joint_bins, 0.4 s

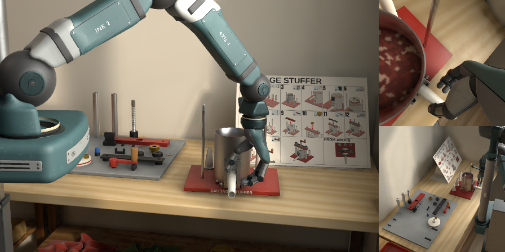R joints -29 51 87 42 33, 507 284 921, -61 4 -79, 79 -6 -61, 36, tips 15 21 125, 21 72 125, 4 72 126. Torso joints 730. Base. Camera 410 -1046 1391, -2 97 -25, 100 3 1

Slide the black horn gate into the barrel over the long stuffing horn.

128 109 129 146 128 96 128 128 128 128 128 128 128 128 128 128 128 128 128
